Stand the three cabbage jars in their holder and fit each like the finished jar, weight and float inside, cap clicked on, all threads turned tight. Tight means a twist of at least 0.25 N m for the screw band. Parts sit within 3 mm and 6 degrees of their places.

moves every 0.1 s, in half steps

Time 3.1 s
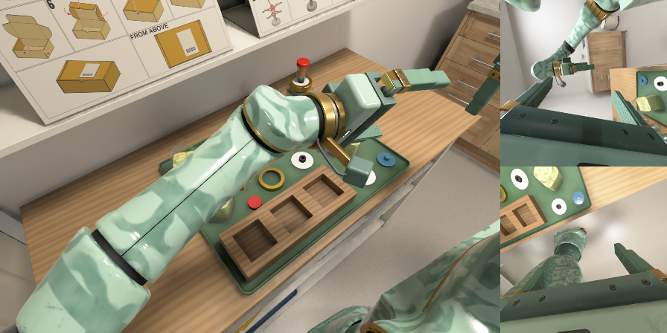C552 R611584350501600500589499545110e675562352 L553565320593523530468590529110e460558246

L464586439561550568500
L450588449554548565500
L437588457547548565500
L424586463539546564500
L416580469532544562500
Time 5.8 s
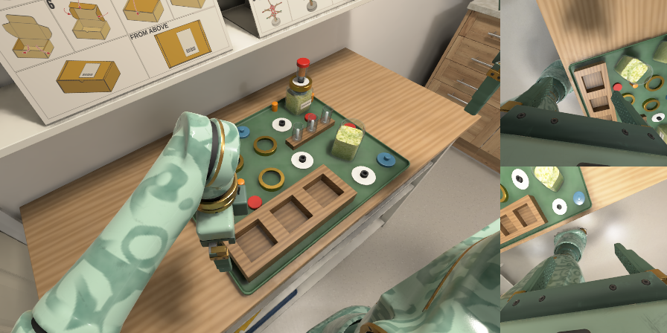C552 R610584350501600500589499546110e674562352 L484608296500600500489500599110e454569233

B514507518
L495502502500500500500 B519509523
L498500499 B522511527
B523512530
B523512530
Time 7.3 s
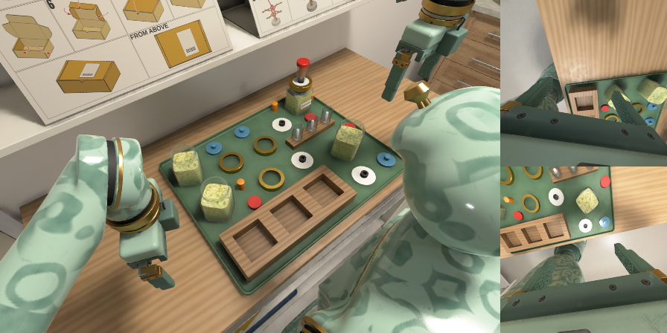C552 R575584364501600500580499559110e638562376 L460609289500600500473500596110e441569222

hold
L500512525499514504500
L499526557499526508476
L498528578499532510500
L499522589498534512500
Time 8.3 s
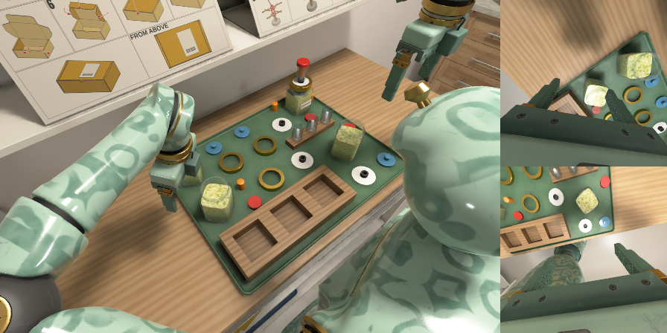C552 R575584364501600500580499559110e638562376 L458618325486599502519501598086e443562257

L481524597506534513500
L481526597507534511500
L479526597507534511500
L480528595507534511500
L481530591507532511500
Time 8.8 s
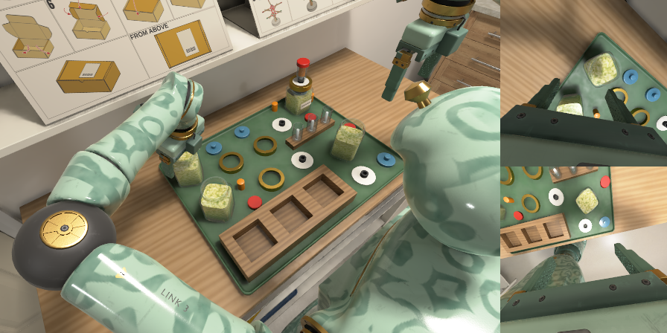C552 R575584364501600500580499559110e638562376 L452625352478597512548500588086e448566276

L486526578507528509500
L489522562506524506500
L495512534504514506500
L498504512
L499498502
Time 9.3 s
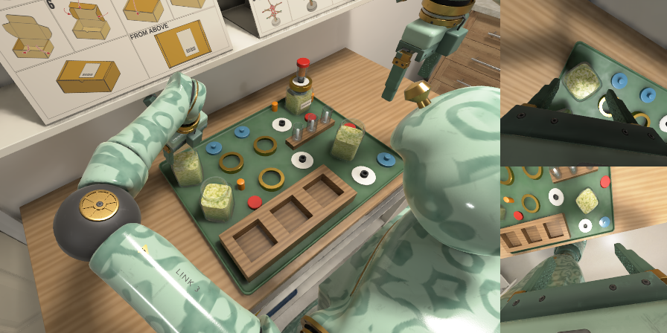C552 R575584364501600500580499559110e638562376 L450630365475595519562501578086e451571285

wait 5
L501498498
hold
L501498498
hold
hold
L493514502
L488528504500500500490
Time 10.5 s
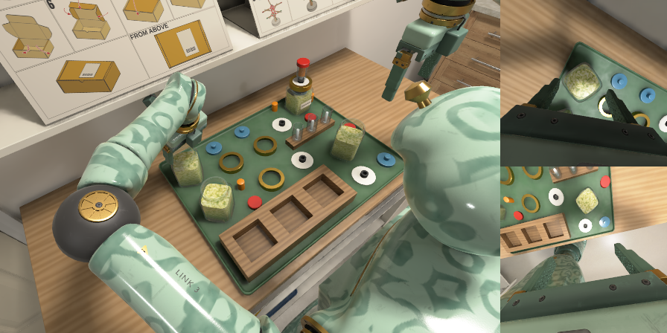C552 R575584364501600500580499559110e638562376 L449631365475595519562500579086e451572285

L488530504
L493522502
L497510501
hold
hold
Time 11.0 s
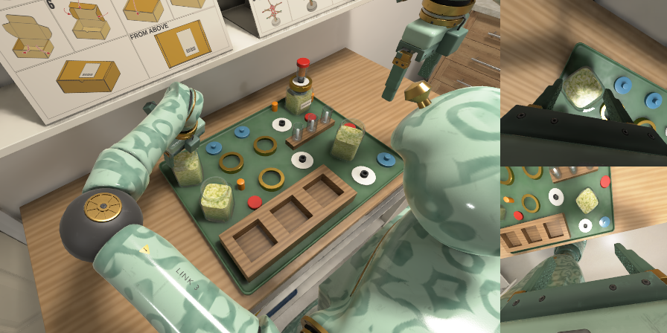C552 R575584364501600500580499559110e638562376 L447636366475595519562500579076e450575286

L501498498500500500460
L501498498500500500460
L501498498500500500460
L501500498500500500490
L501494498501500498490
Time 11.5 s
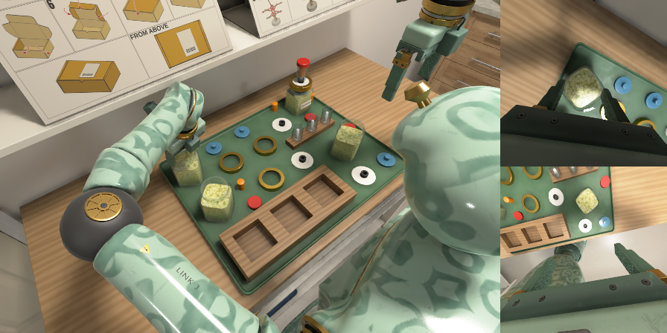C552 R575584364501600500580499559110e638562376 L447636366475595519562501578068e450575286

L507466492501498498490
L516432484500494500500
L525406477502490501500
L533396471502490501500
L534396469502488501500
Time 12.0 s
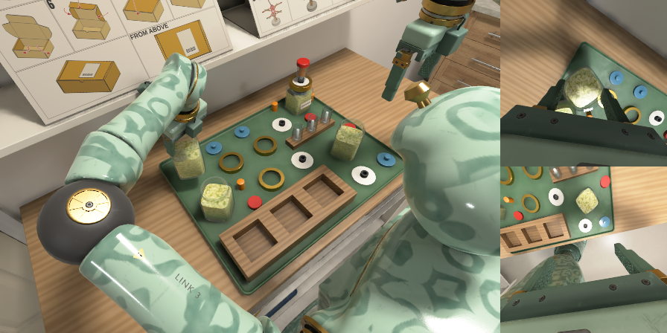C552 R575584364501600500580499559110e638562376 L453617361474595517557500582068e453565282

L533400467502488501500
L538404458502488501500
L542414451502488501500
L551440439502488501500
L559472427500488500500
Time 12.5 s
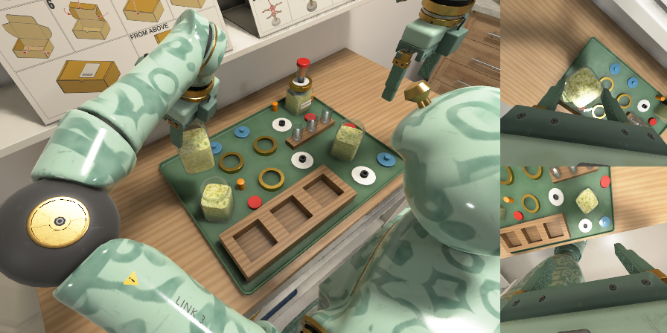C552 R575584364501600500580499559110e638562376 L464598347472595515547500588068e457551273

L564492420500486500500
L566502419500486500500
L570506419500484500500
L570510419500482500500
L569522424500484500500
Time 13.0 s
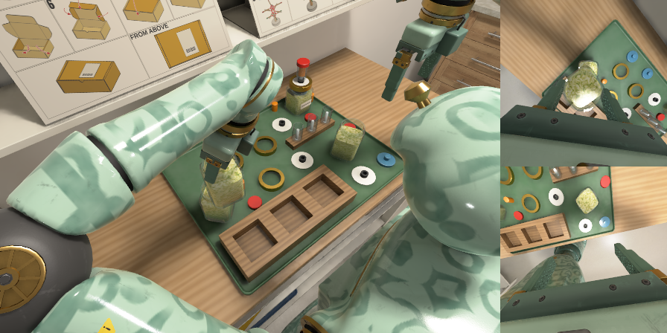C552 R575584364501600500580499559110e638562376 L480600328470595511535500594068e456547264

L565538429501484498500
L558558437499484497500
L550568447498486499500
L539564461498490499500
L529550472500492500500
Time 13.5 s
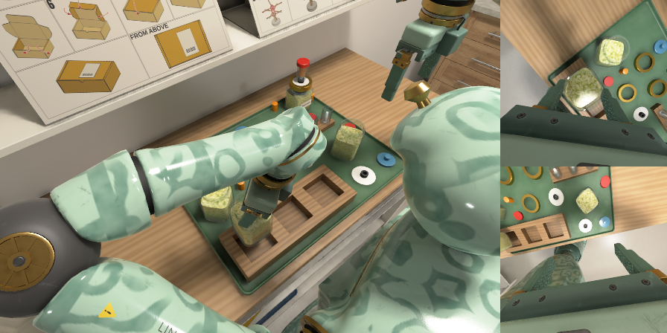C552 R575584364501600500580499559110e638562376 L494617312469595507522500598068e454551268

L516530484
L509510493
L503500497
hold
hold
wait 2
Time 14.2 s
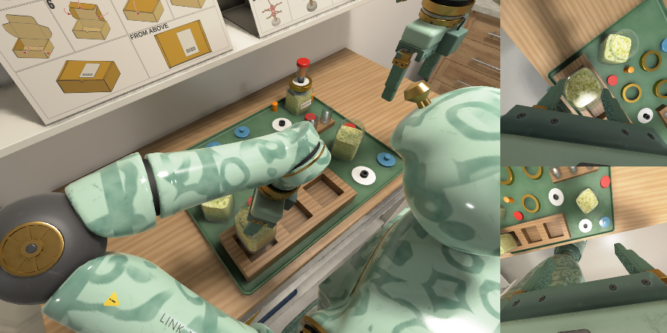C552 R575584364501600500580499559110e638562376 L496621311469595507521500598068e454553270

L501510498
L497528497500498500500
L499540496
L501544496
L503540499
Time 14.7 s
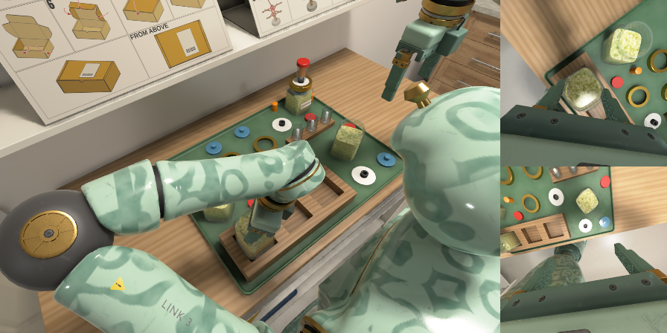C552 R575584364501600500580499559110e638562376 L495629311469595506520500598068e452557274

L503530499
L501514498
hold
hold
hold
L501502498500500500512
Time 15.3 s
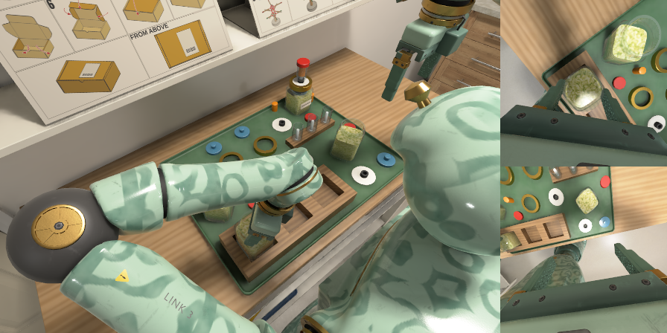C552 R575584364501600500580499559110e638562376 L495633311469595506520500598073e452560276

hold
L501496498
L500468500499500497500
L494444506498500493514
L472454526497498484500
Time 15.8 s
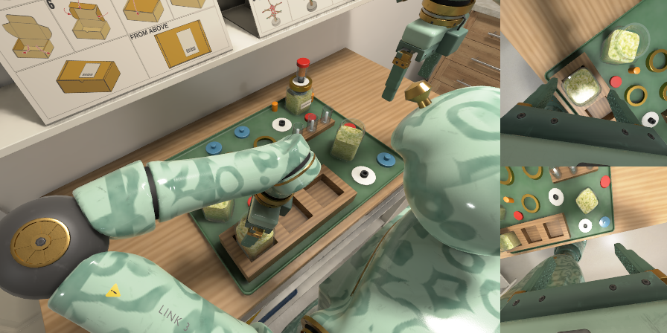C552 R575584364501600500580499559110e638562376 L495628311471596506520500598094e451557272

L449480548495498477500
L437498561495498473500
L439504561495496473500
L440506562497496478500
L442510563499498485500
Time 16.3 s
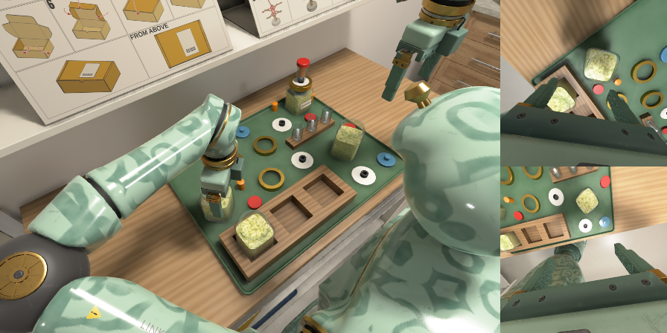C552 R575584364501600500580499559110e638562376 L480626327495600500517500599094e444566267

L451512555499500491500
L463512544499500496500
L480506527
L492502510
hold
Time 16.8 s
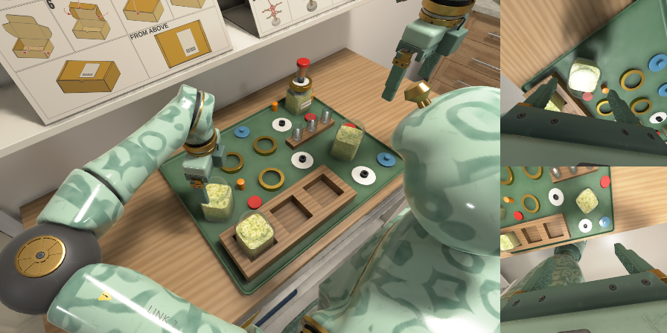C552 R575584364501600500580499559110e638562376 L471628337500600500517500599094e444569271

hold
hold
L504530499
L506562500
L506578500500498500500
L503580499500498500490
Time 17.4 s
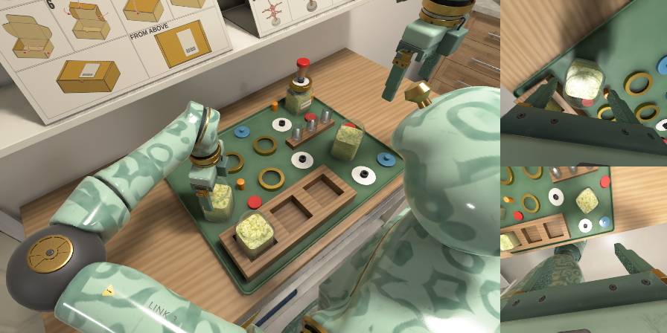C552 R575584364501600500580499559110e638562376 L472639337500600500517500599094e443574273

L501566496
L501548498
L501526498
hold
hold
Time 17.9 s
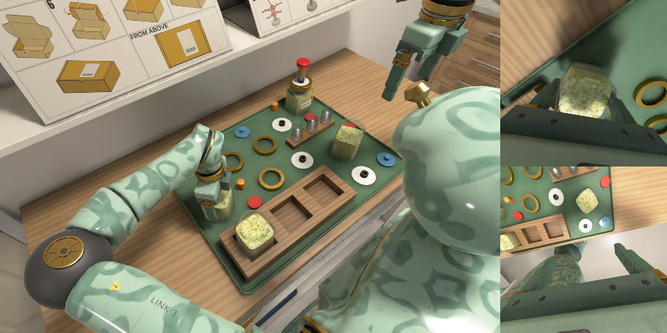C552 R575584364501600500580499559110e638562376 L472650337500600500516500599084e442580274

L503498499500500500460
L502498501500500500460
L501498498500500500460
L500498500500500500490
L502494501500500500490
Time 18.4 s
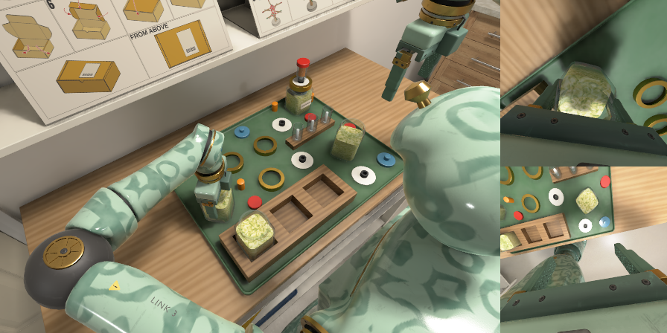C552 R575584364501600500580499559110e638562376 L472650337500600499516501599076e442580274

L514474507502492501490
L531446515503482499500
L546432520500472500500
L554428521500468500500
L559430520500466500500
